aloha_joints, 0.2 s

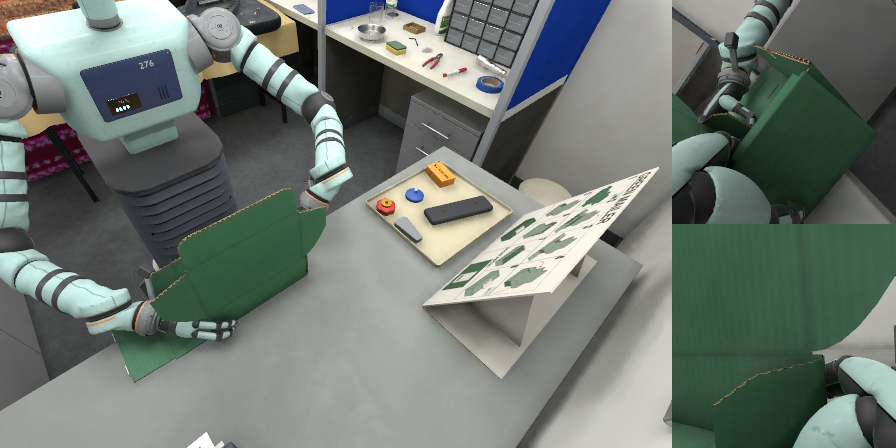R joints 34 34 -27 83 98 -27 9, 599 -102 838, 14 84 -52, 95 4 32, 54, tips 16 5 101, 18 72 105, 3 72 105. L joints 56 39 -39 80 114 -80 -37, 546 101 839, 9 -12 -99, 2 99 -11, 4, tips 14 -41 102, 17 -57 105, 4 -58 104. Torso joints 213. Base. Camera 969 -150 1484, -49 44 -75, 65 76 3
[0.975, 0.687, -0.678, 1.403, 1.986, -1.402, -0.641, 0.04, 0.014, -0.041, 0.102, 0.017, -0.057, 0.105, 0.004, -0.058, 0.104, 0.601, 0.593, -0.465, 1.446, 1.716, -0.468, 0.154, 0.67, 0.016, 0.005, 0.101, 0.018, 0.072, 0.105, 0.003, 0.072, 0.105, 0.213, 0.000, 0.000, 0.000]

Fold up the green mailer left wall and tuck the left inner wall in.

[0.977, 0.681, -0.676, 1.395, 1.991, -1.402, -0.647, 0.00, 0.014, -0.042, 0.102, 0.017, -0.056, 0.104, 0.004, -0.058, 0.103, 0.592, 0.574, -0.454, 1.428, 1.733, -0.473, 0.087, 0.73, -0.012, 0.000, 0.096, 0.018, 0.072, 0.105, 0.003, 0.072, 0.105, 0.212, 0.000, 0.000, 0.000]
